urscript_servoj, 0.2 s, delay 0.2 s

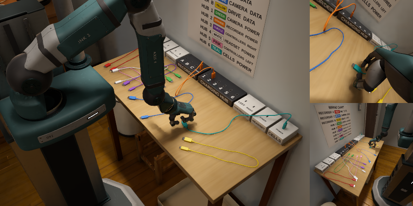R joints -75 56 124 -37 3, 163 441 20, -3 1 -100, 30 95 0, 13, tips 17 27 107, 17 67 108, 6 43 74. Torso joints 699. Base. Camera 781 -94 897, -61 41 -68, 59 80 -5
servoj([-1.3047, 0.9717, 2.1705, -0.6444, 0.0454])
rq_move(221)
set_thumb([0.017, 0.027, 0.107])
set_index([0.017, 0.067, 0.108])
set_middle([0.006, 0.043, 0.074])
set_torso([0.699])
set_base([0.000, 0.000, 0.0000])

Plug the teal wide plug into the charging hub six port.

servoj([-1.2975, 1.0462, 2.0933, -0.6469, 0.1287])
set_middle([0.006, 0.043, 0.075])
set_base([0.000, 0.000, -0.0002])
